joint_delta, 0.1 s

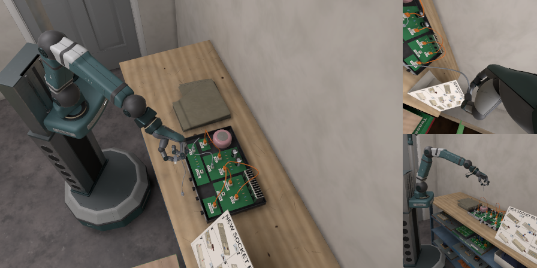R joints 18 12 97 17 -59, 648 -218 422, 28 -64 -72, 91 41 -1, 2, tips 18 34 107, 19 57 108, 7 45 62. Torso joints 649. Base. Camera 890 -706 1410, -16 53 -83, 96 30 0

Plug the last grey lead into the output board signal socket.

R506511488499498498t500509496i502491494m500500499 B500500500
